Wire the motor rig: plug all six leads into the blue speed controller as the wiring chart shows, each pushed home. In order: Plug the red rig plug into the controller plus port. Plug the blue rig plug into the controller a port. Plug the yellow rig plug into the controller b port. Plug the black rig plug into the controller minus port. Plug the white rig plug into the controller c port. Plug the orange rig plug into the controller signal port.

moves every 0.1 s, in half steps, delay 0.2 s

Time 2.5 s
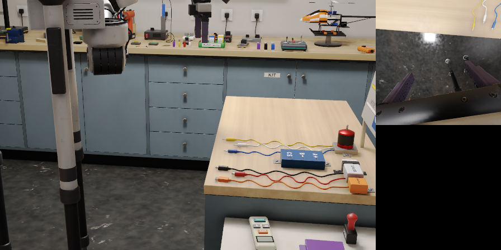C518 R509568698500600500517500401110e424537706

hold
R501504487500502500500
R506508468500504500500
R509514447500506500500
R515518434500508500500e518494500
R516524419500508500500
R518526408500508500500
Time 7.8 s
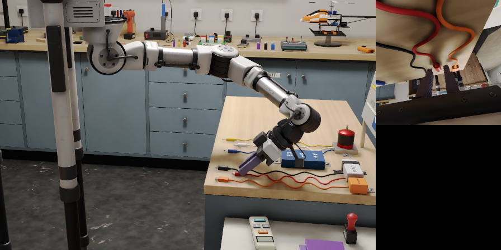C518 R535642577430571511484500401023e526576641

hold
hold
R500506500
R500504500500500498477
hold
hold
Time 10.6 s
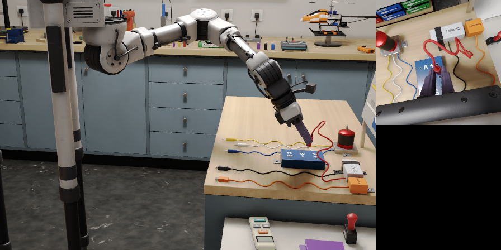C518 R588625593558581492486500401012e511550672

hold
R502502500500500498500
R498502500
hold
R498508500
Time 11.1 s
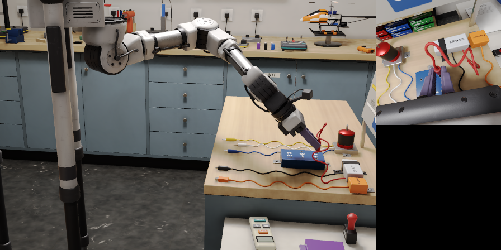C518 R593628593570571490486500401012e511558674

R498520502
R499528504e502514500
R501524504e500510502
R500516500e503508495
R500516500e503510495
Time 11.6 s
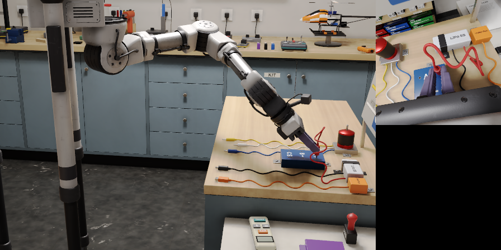C518 R592632593570571490486500401012e512560674

R500518500
hold
hold
hold
R500522500
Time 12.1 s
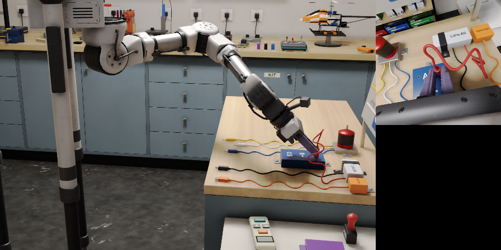C518 R592633593571570490486500401012e512562674

R500532500
R500532500
R500522500
R500512500
R500504500
R500502500
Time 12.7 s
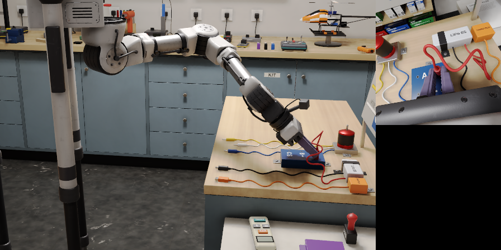C518 R592634593572569490486501401012e512564674

hold
hold
R500502500500500500510
hold
hold
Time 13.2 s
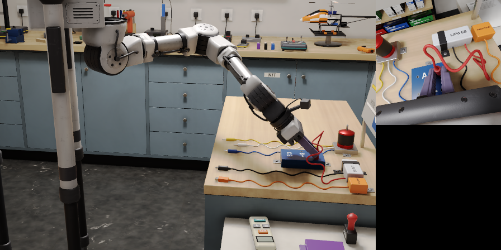C518 R592634593571570490486500401012e512563674

hold
R490494502502500510500
R474488503503500524500e501456494
R457480507506500540500e500434490
R441474512509502551500e498432488
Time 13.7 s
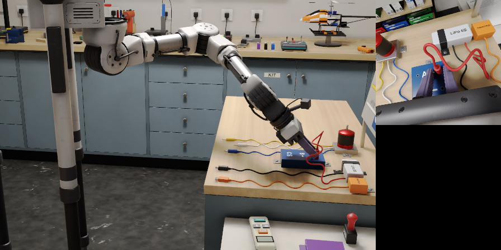C518 R590634594565575491486500401022e512559674

R426472519510502559500e494442491
R416474526511502561500e491458498
R409478533511502561500e492476502
R404484540511502563500e493488506
R404492549511502563500e495500507
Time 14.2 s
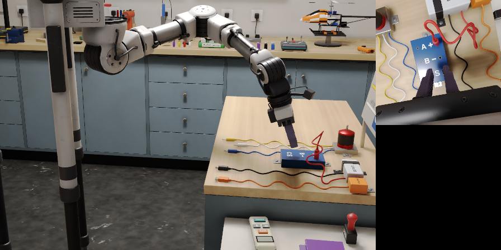C518 R572627599523597498484502401022e510547673

R407500554511502563500e499512506
R412510557511502563500e503520504
R418518558511502563500e508528498
R428524554511502563500e514536491
R439532550511502563500
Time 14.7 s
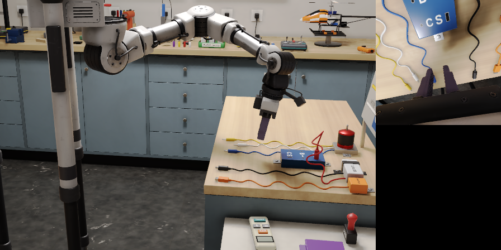C518 R549628612471595506482501402022e510549674

R455536538512502559500
R472540524511502551500e531552461
R486532511507502535500e528534459
R493516506e514514479
R498504502e505502493
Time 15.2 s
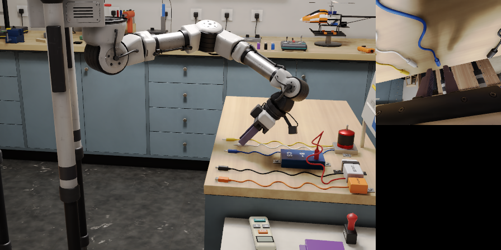C518 R539636620432572514480500402022e516561667

R500500502500500500500e502498498
R500500500
hold
R498502500
R484512503
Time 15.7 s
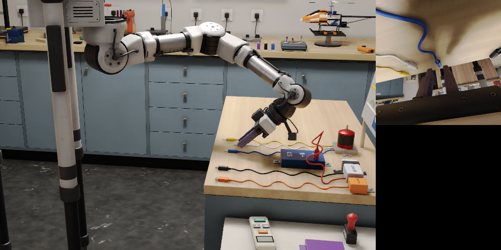C518 R539637621431571514480500402022e516561666

R472524504500498500500
R470528504
R478524503500498500500
R488518502
R496514501
